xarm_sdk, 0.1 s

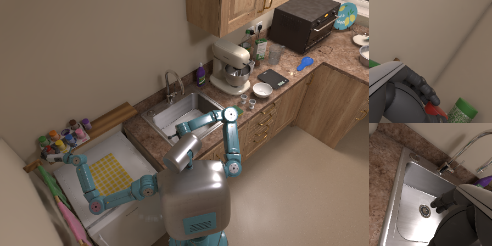R 410 3 1074, 0 0 -100, 100 0 0, 96, tips 15 -12 123, 21 106 124, 4 106 125. L 439 793 1165, 85 51 -10, 49 -85 -19, 23, tips 15 -24 125, 21 -54 123, 3 -69 126. Base. Camera -638 98 2399, 65 -8 -75, -19 -98 -6
right.set_servo_cartesian([409.7, 2.8, 1073.5, -180.0, 0.0, 90.0])
right.set_gripper_position(850)
right.move_thumb(15.0, -12.0, 123.1)
right.move_index(21.2, 105.6, 124.3)
right.move_middle(4.0, 106.3, 125.3)
left.set_servo_cartesian([439.0, 792.9, 1164.6, -118.0, -77.6, -31.5])
left.set_gripper_position(203)
left.move_thumb(14.9, -23.7, 125.0)
left.move_index(20.8, -54.3, 122.9)
left.move_middle(3.5, -69.0, 125.7)
base.move(0.0, 0.0, 0.0)

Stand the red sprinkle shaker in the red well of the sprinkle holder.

right.set_servo_cartesian([409.6, 2.7, 1073.5, -180.0, -0.1, 90.0])
left.set_servo_cartesian([438.1, 792.5, 1160.6, -118.3, -77.6, -31.1])
left.set_gripper_position(70)
left.move_thumb(14.7, -35.7, 122.7)
left.move_index(20.6, -54.5, 122.6)
left.move_middle(4.7, -57.1, 121.6)
base.move(0.0, -0.1, 0.0)
